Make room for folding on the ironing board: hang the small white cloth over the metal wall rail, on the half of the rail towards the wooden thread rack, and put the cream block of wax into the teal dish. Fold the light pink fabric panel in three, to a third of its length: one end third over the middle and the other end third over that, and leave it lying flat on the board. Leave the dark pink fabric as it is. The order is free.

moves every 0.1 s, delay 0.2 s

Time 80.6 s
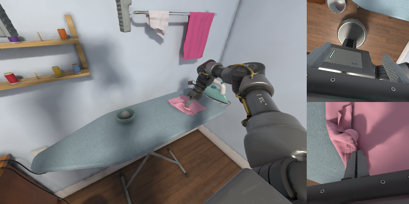C536 R559625410461592494571535562006e589547352 L477504291500600500588500548110e436469236

R500499500
R502493500
R505485500
R505479501
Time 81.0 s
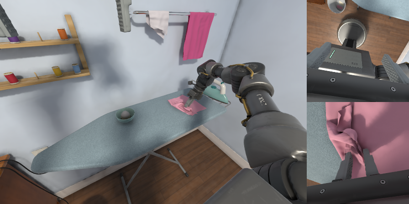C536 R559624410461592494571535562024e589546351 L477504291500600500588500548110e436469236

R503477502
R496480503502500496500
R488485505505500492504
R479487507508499489500
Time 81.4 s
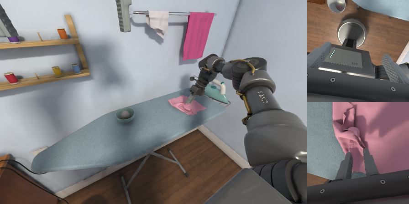C536 R560616411461592494571534562024e588543351 L477504291500600500588500548110e436469236

R473488508509499488506
R470488508509500488500
R472490508508500488500
R478492507507500490500
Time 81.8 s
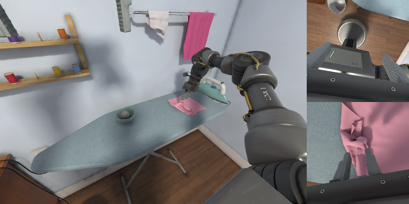C536 R550611414478597506575513565030e584536351 L477504291500600500588500548110e436469236

R485495504505500493500e486490501
R493497502
hold
hold
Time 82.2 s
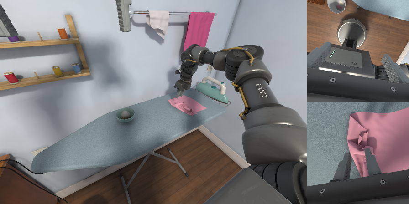C536 R543608416488599513575500566030e578532352 L477504291500600500588500548110e436470236

hold
R507501493
R517502486501502500500
R528503479501503501500
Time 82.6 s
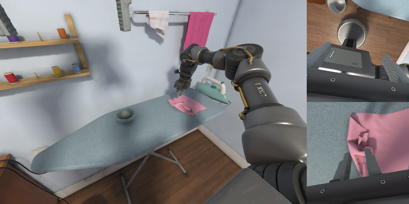C536 R544608415488599512575501566030e579532352 L477504291500600500588500548110e436469236

R535504474501504501497
R539505471501504501500
R539505470501504501500
R537505471500504501500
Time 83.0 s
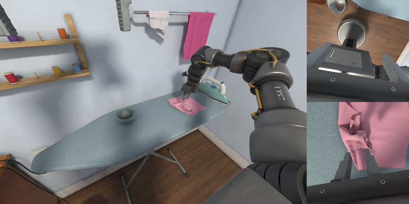C536 R555610407488598515578500562027e593533347 L477504291500600500588500548110e436470236

R533504474500504500500
R525503481500503500500
R517502487500502500500
R508501494
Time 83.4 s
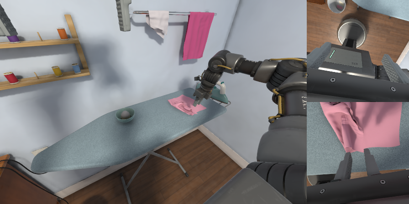C536 R570612396488598517582500558027e612539337 L477504291500600500588500548110e436470236

R502500498
R499499500500500500500
hold
R499501501500500500497
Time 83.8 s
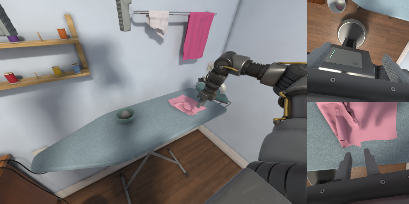C536 R573612393488598517582500557027e617541333 L477504291500600500588500548110e436470236

R495504510499501499497
R489509520499502499500e478491516
R484513527498503499500
R483515529498504499500
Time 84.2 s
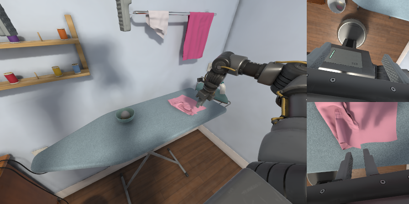C536 R571614397489598516583500556024e612539337 L477504291500600500588500548110e436470236

R486519523
R491521516
R496520508
R499516504
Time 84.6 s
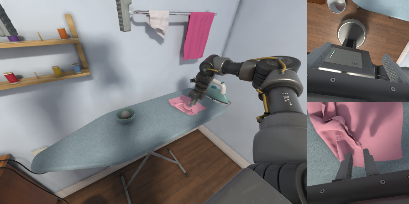C536 R566620406490599514585501553024e603539343 L477504291500600500588500548110e437469236

R499513501
R499510500
R500506500
hold
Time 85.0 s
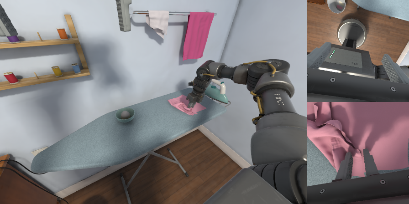C536 R565627408490598514585501553024e600542346 L477504291500600500588500548110e436469236

hold
R500499499500500500491
R499499500500500500494
hold
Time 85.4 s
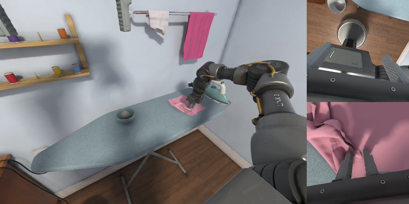C536 R565628408490598515585501553024e600543346 L477504291500600500588500548110e436469236

R500500500
hold
R500500499500500499492
hold
R499500500500500500492
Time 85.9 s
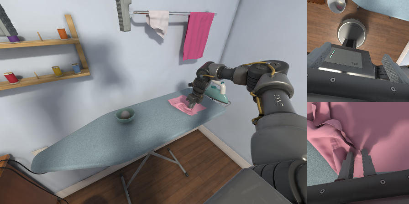C536 R565628408490598515585501553018e600543346 L477504291500600500588500548110e436469236

R500500500500500500494
hold
R500500500500500500509
hold
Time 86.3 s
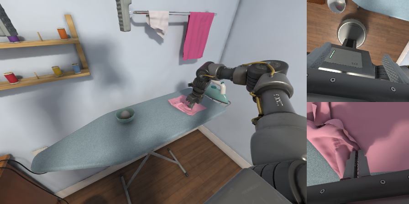C536 R565628408491599515585500553003e600543346 L477504291500600500588500548110e436470236

hold
hold
hold
R500499500500500500494
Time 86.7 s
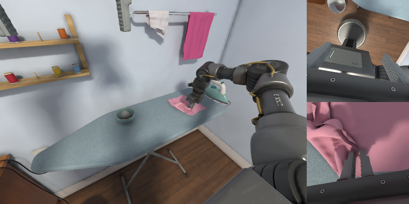C536 R565628408491599514585500553012e599543346 L477504291500600500588500548110e436470236

R500500500500500500494
R500500500500500500494
hold
R500499499500500500505
hold
R500500500500500500495
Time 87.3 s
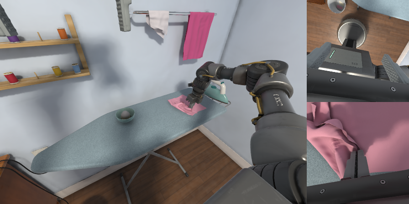C536 R565628408491599514585500553005e599543346 L477504291500600500588500548110e436469236

hold
hold
hold
hold
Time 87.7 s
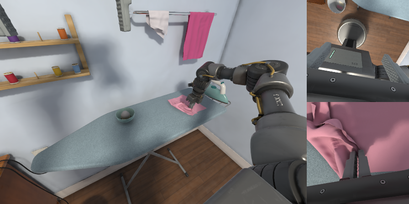C536 R565628408491599514585500553001e599543346 L477504291500600500588500548110e436469236

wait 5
R498491498
R496483496
R492479492501498499500
R488482488501495497500
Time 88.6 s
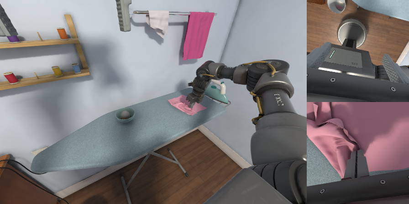C536 R564626408491599514585500553001e599543346 L477504291500600500588500548110e436469236

R484485484501492495500
R481488482501490494500
R479492480501491495500
R478496480502493496500
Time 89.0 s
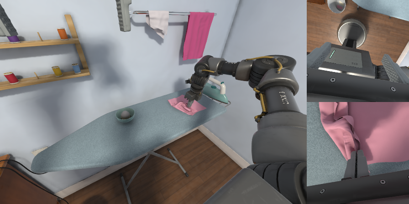C536 R559619402494599515580495559001e600539345 L477504291500600500588500548110e436470236

R479500479502497496500
R479503479502499496500
R479505479502500497500
R479506480502500497500
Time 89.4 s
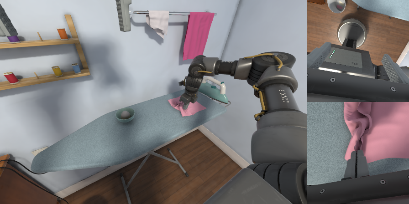C536 R549618393500598519575488565001e597536346 L477504291500600500588500548110e436470236

R480506481502500497500
R481507482503500497500
R483507483
R484508484502500498500
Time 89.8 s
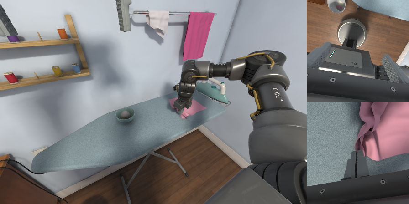C536 R541620385504597522574482564001e591536348 L477504291500600500588500548110e436470236

R485508485502500497500e482495506
R485509485502499497500
R486507487502499497500e479492505
R488506489502500498500e479491504
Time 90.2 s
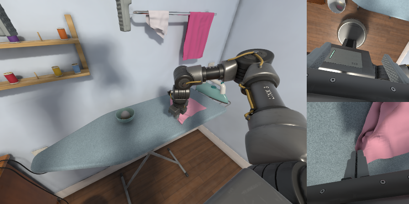C536 R535623379507597525574478564001e586535350 L477504291500600500588500548110e436469236

R493503493e486493502
hold
R500500499500500500500
hold
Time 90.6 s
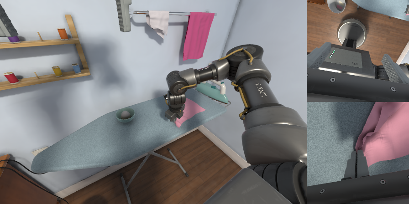C536 R531626376510596527573475563001e578532352 L477504291500600500588500548110e437469236

R500500500
hold
R500501500501500498500
R500503500502500497500
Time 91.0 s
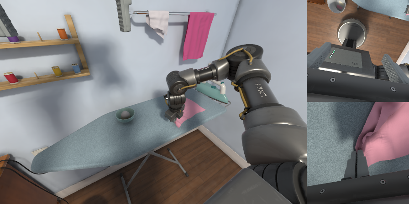C536 R531626376510596527573475563001e578532352 L477504291500600500588500548110e436469236

R500503500503500497500
R500502500502500498524
R500501500501500499500
hold
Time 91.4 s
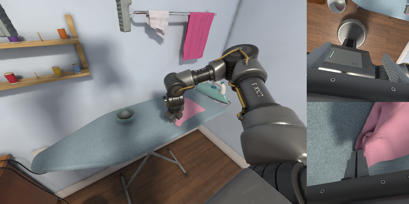C536 R531627376513595530572470563001e575532353 L477504291500600500588500548110e436469236

hold
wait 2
R500499499
R499490498
R499479497
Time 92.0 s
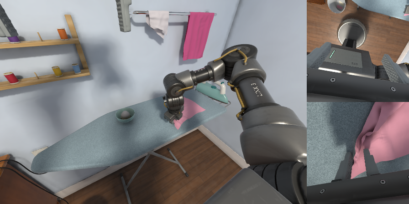C536 R531627376513594530572470562025e574532353 L477504291500600500588500548110e436469236

R498471498e499474491
R500470502e500470489
R503475516497500503500
R506481531493500507503
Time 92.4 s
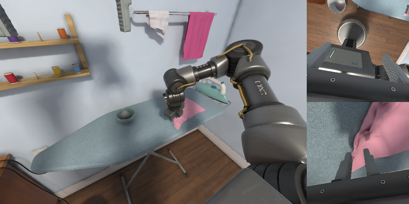C536 R531618375513594530572470563025e575523350 L477504291500600500588500548110e436470236

R510487544491500510500
R511490549491500510504
R511490548492500510500
R509490544493500509500
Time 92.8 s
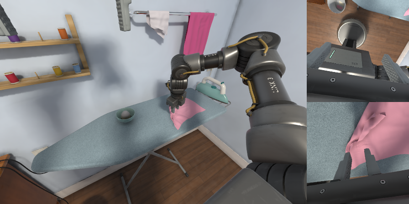C536 R533611386505597523574481565028e582524348 L477504291500600500588500548110e436470236

R507492533495500507500
R504495523497500505500
R503498512
hold
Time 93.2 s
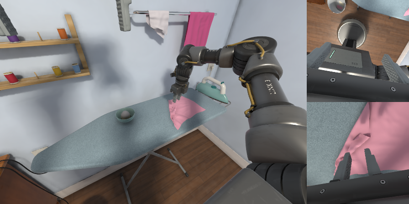C536 R538607405492599511575499566029e581527350 L477504291500600500588500548110e436469236

hold
hold
hold
R499501500499504500500
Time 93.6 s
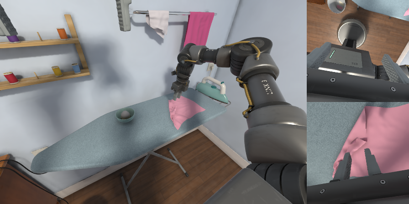C536 R538607407490599511575500566029e580527350 L477504291500600500588500548110e436470236

R499503500499509500500
R498506500499514500500
R497507500499517500500
R497507499499518499500
